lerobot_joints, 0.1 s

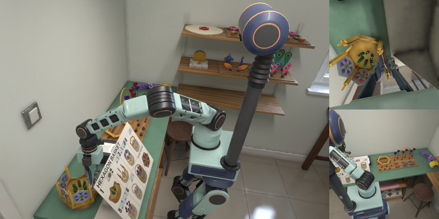R joints -53 54 -45 91 54 57 73, 528 254 124, -2 14 -99, -100 -9 1, 18. Torso joints 382. Base. Camera 144 843 970, 10 -83 -55, -99 -16 6
{"j1.pos": -52.8, "j2.pos": 54.5, "j3.pos": -44.8, "j4.pos": 90.6, "j5.pos": 54.0, "j6.pos": 56.9, "j7.pos": 72.6, "grip.pos": 13, "t1.pos": 381.9, "forward.pos": 0.0, "left.pos": 0.0, "turn_left.pos": 0.0}

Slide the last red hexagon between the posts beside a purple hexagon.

{"j1.pos": -52.8, "j2.pos": 54.5, "j3.pos": -44.8, "j4.pos": 90.6, "j5.pos": 54.0, "j6.pos": 56.9, "j7.pos": 72.6, "grip.pos": 14, "t1.pos": 381.9, "forward.pos": 0.0, "left.pos": 0.0, "turn_left.pos": 0.0}
